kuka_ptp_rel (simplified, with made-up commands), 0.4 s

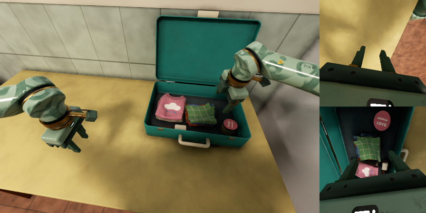R joints 86 48 -84 98 -136 97 106, 539 -250 976, 21 0 -98, -97 -10 -20, 82. L joints 93 64 -99 129 -129 97 118, 366 263 957, 0 0 -100, -99 14 -1, 40. Torso joints 349. Base. Head 0 48. Camera 141 0 1384, 67 0 -74, 0 -100 0

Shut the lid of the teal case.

R: PTP_REL {A1 -0.03, A2 0.00, A3 0.01, A4 -0.08, A5 0.03, A6 -0.04, A7 -0.06}
L: PTP_REL {A1 0.00, A2 -0.08, A3 0.01, A4 -0.05, A5 0.00, A6 0.03, A7 0.02}
SET_base({forward 0.0, left 0.0, turn_left 4.76})
